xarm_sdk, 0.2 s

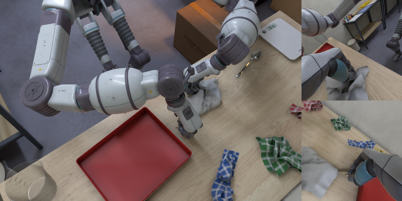R 805 -128 883, -18 0 -98, 98 4 -18, 0, tips 21 47 153, 29 65 155, 6 58 149. L 681 17 871, 1 0 -100, 34 94 0, 0, tips 19 -50 154, 30 -62 155, 5 -63 154. Base. Camera 1069 -467 1790, -41 29 -87, 58 82 0
right.set_servo_cartesian([805.3, -127.9, 883.3, -169.8, -0.4, 92.5])
right.set_gripper_position(0)
right.move_thumb(21.4, 46.6, 153.1)
right.move_index(29.4, 65.1, 154.7)
right.move_middle(6.5, 58.0, 149.1)
left.set_servo_cartesian([680.8, 17.2, 871.3, 179.9, 0.3, 160.0])
left.set_gripper_position(0)
left.move_thumb(18.7, -49.9, 153.9)
left.move_index(29.9, -62.2, 154.8)
left.move_middle(5.0, -63.0, 154.2)
base.move(0.0, 0.0, 0.0)

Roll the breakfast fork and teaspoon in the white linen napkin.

right.set_servo_cartesian([805.1, -128.0, 883.3, -169.9, -0.3, 92.7])
right.move_thumb(12.6, 77.5, 139.0)
right.move_index(28.9, 50.3, 148.3)
right.move_middle(6.9, 46.1, 141.6)
left.set_servo_cartesian([680.9, 17.2, 871.3, 179.9, 0.3, 159.9])
left.move_thumb(25.2, -87.2, 137.2)
left.move_index(28.3, -38.3, 143.7)
left.move_middle(6.6, -53.2, 149.1)
